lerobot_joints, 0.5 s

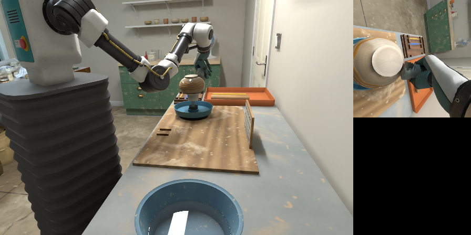R joints 35 21 94 36 -100 -63, 559 -330 195, 23 -33 -92, 45 87 -20, 0, tips 15 47 121, 23 59 125, 4 56 125, -13 51 122, -28 54 109. Torso joints 449. Base. Camera -405 -890 412, 73 58 -36, 60 -80 -5
{"j1.pos": 35.1, "j2.pos": 20.6, "j3.pos": 94.2, "j4.pos": 36.1, "j5.pos": -100.0, "j6.pos": -63.2, "grip.pos": 0, "thumb_x.pos": 15.1, "thumb_y.pos": 46.6, "thumb_z.pos": 121.0, "index_x.pos": 22.7, "index_y.pos": 58.8, "index_z.pos": 125.4, "middle_x.pos": 4.1, "middle_y.pos": 55.9, "middle_z.pos": 125.1, "ring_x.pos": -12.7, "ring_y.pos": 51.4, "ring_z.pos": 121.9, "little_x.pos": -27.9, "little_y.pos": 53.7, "little_z.pos": 109.3, "t1.pos": 448.8, "forward.pos": 0.0, "left.pos": 0.0, "turn_left.pos": 0.0}

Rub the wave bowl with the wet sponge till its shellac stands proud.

{"j1.pos": 32.5, "j2.pos": 25.1, "j3.pos": 95.3, "j4.pos": 35.4, "j5.pos": -97.8, "j6.pos": -53.3, "grip.pos": 0, "thumb_x.pos": 18.2, "thumb_y.pos": 66.7, "thumb_z.pos": 110.8, "index_x.pos": 20.2, "index_y.pos": 41.3, "index_z.pos": 118.4, "middle_x.pos": 4.4, "middle_y.pos": 48.0, "middle_z.pos": 121.2, "ring_x.pos": -12.7, "ring_y.pos": 51.5, "ring_z.pos": 122.0, "little_x.pos": -27.9, "little_y.pos": 53.7, "little_z.pos": 109.3, "t1.pos": 448.8, "forward.pos": 0.2, "left.pos": 0.2, "turn_left.pos": 0.0}
